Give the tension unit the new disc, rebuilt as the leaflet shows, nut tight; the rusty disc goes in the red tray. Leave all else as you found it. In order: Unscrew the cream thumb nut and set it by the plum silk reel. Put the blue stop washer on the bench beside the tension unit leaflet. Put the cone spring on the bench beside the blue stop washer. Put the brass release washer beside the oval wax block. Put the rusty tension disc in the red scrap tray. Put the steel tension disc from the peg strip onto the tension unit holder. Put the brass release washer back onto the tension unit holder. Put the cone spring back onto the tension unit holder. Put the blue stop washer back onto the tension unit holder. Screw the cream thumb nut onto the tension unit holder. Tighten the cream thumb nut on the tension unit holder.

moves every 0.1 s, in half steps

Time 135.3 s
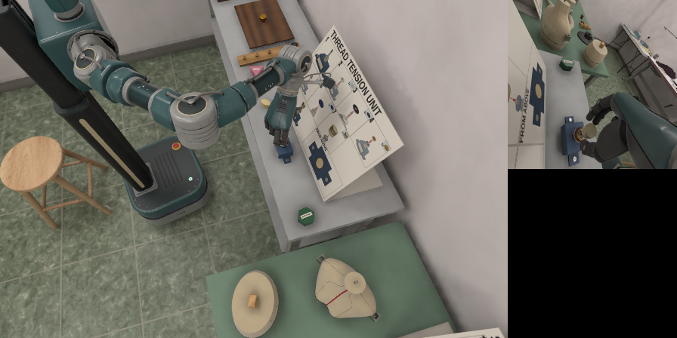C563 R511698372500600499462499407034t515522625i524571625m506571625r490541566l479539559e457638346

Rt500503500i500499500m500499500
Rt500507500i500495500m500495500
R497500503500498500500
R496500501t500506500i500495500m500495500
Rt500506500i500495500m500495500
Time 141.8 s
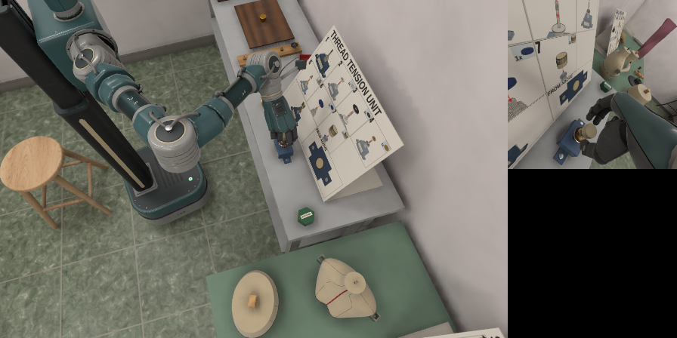C563 R511698372501600500529500404033t515522624i524571625m506571625r490540566l478539559e447641333

R496500501499612502500e562488569
R496498501500612502500e550488562
R496496501500584502500e534488545
R496498501499540502500
hold
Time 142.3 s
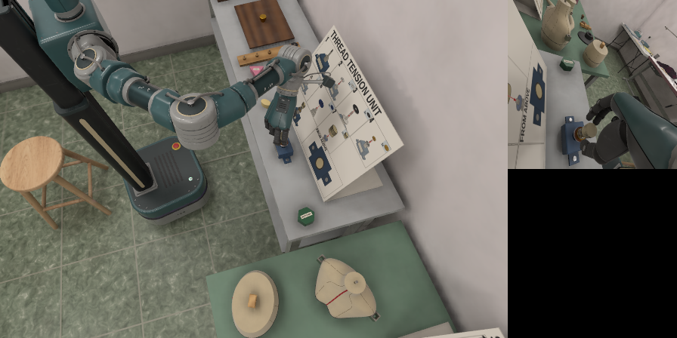C563 R511698372501600499462500407033t515522624i524571625m506571625r490540566l478539559e457638346

hold
Ri500499500
Rt500504500i500495500m501495500
R496500501500498500500
Ri500495500m500495500
Rt500503500i500495500m500495500
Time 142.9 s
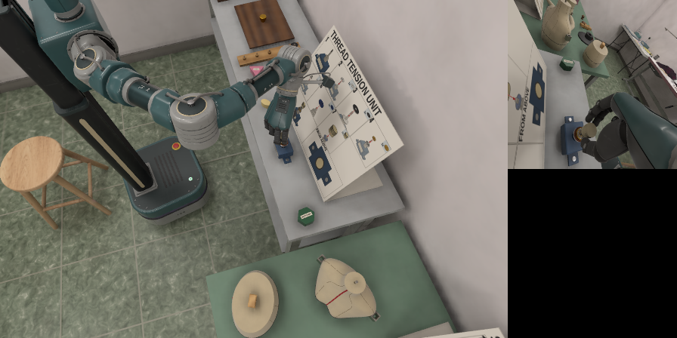C563 R511698372500600499463499407025t515526624i524566625m507566625r490540566l478539559e457638346

Rt500503500i500495500m500495500
R498500500500498500500t500503500i500494500m500495500
R498500500500492500500t500504500i500496500m500497500
R498498500500478500500i499498499m500498499
R498498500500446500500t501511497i498495498m500495497r500500498l501500498
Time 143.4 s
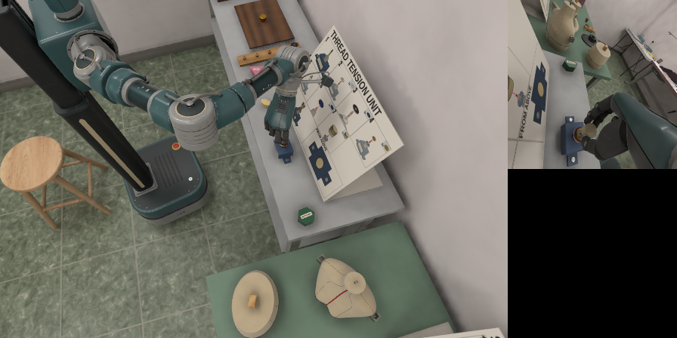C563 R511698372500600499467499406018t515528624i525561626m507562626r490540566l478539559e457638345

R499498502500414500500t502518495i498491497m499491496r500500497e464502455
R497498503502398500500t502519494i498490497m499491496l501500497
R496498501500394500500t501519494i498489496m499489496r500500497
R496496501500394500500i498488496r500500497l501500498
R496496501500394498500m500490496r500500497l500500498
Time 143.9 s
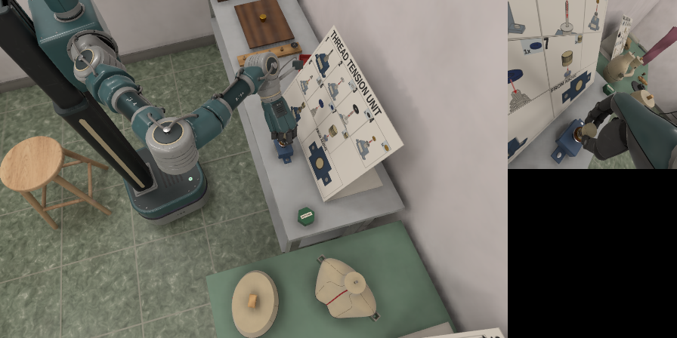C563 R511698372499600500554500416016t516530624i523561626m506561625r490540562l479540556e444642330

R497496503500394498500r500500497l500500498
R495496503500394500500
R496496501500394500500i498489496r500501497l500501498
R496496501502398500500e428536468
R496496501502404500500
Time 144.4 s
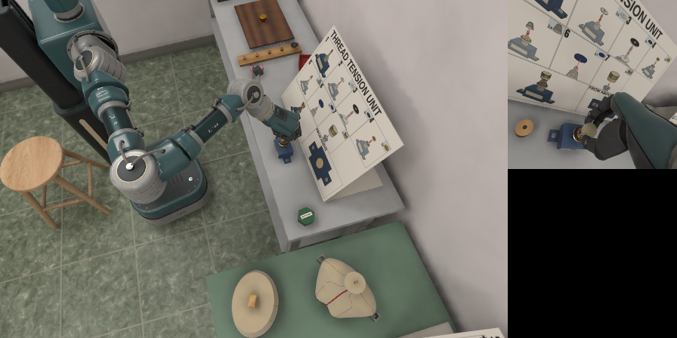C563 R511699372499600499599500486016t516530624i524561626m506561625r490541558l478540553e424650318

R496496501502408500500t500518494r500501498l500501498
R496496499502412500500
R498496499502412500500
R498496499502412500500r499502499
R498496499502408501500
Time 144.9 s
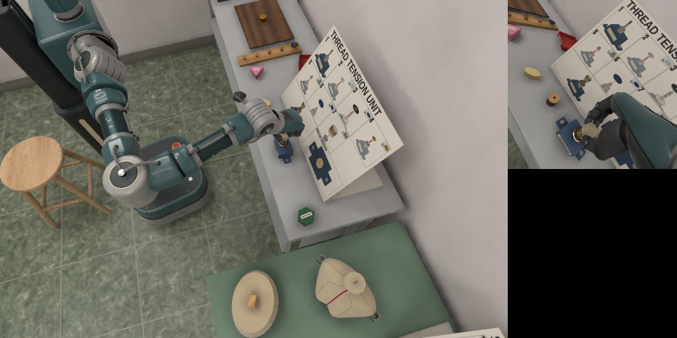C563 R511699372500600499577501564016t515530624i524561626m506561626r490542556l478541551e422651317

R498496499500406502500
R498496500500400502500
R498498500500396502500e580460550
R498498500500394502500
R498498500500394502500e587460571
